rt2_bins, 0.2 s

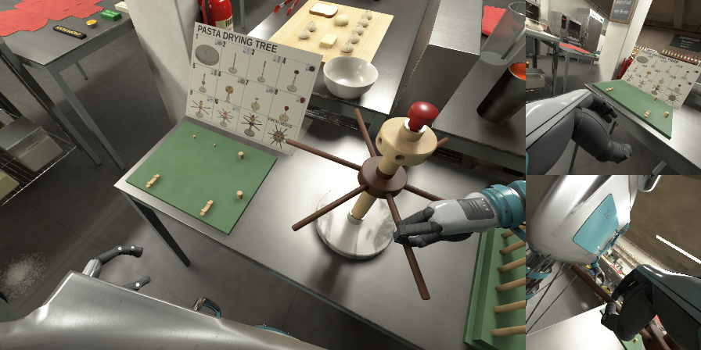R 336 -163 208, -18 50 -85, -27 81 53, 1, tips 19 34 106, 19 55 108, 7 45 63. L 202 324 61, 60 -62 -50, -71 -70 1, 54, tips 15 -12 124, 21 -81 125, 4 -81 125. Base. Camera 113 20 635, 56 16 -81, 27 -96 0

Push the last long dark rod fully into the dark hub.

0 136 130 128 128 128 128 255 128 128 128 128 128 128 128 128 128 128 128 128 128 128 128 112 128 128 128 128 128 128 128 128 128 128 128 128
